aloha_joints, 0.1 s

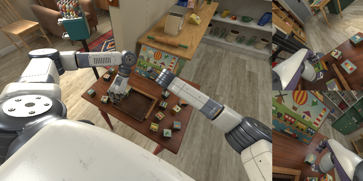R joints 61 0 -83 81 23 -93 90, 556 94 72, 0 0 -100, 97 -23 0, 47, tips 15 16 124, 24 78 126, 7 78 125, -10 40 66, -21 40 59. L joints 57 60 -73 107 98 -108 -131, 359 314 90, 0 0 -100, 100 2 0, 33, tips 15 -23 124, 24 -71 125, 6 -71 125, -10 -43 56, -22 -42 51. Torso joints 688. Camera 112 39 630, 50 31 -81, 53 -85 0
[0.990, 1.056, -1.275, 1.865, 1.714, -1.891, -2.285, 0.35, 0.015, -0.023, 0.124, 0.024, -0.071, 0.125, 0.006, -0.071, 0.125, -0.010, -0.043, 0.056, -0.022, -0.042, 0.051, 1.068, 0.003, -1.441, 1.413, 0.410, -1.615, 1.574, 0.49, 0.015, 0.016, 0.124, 0.024, 0.078, 0.126, 0.007, 0.078, 0.125, -0.010, 0.040, 0.066, -0.021, 0.040, 0.059, 0.688]

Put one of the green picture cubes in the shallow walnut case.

[0.983, 1.053, -1.278, 1.858, 1.706, -1.884, -2.290, 0.20, 0.016, -0.035, 0.121, 0.022, -0.065, 0.124, 0.006, -0.065, 0.123, -0.010, -0.042, 0.056, -0.022, -0.042, 0.051, 1.068, 0.003, -1.441, 1.413, 0.410, -1.615, 1.574, 0.49, 0.015, 0.015, 0.124, 0.024, 0.078, 0.126, 0.006, 0.077, 0.125, -0.010, 0.040, 0.066, -0.021, 0.040, 0.059, 0.688]
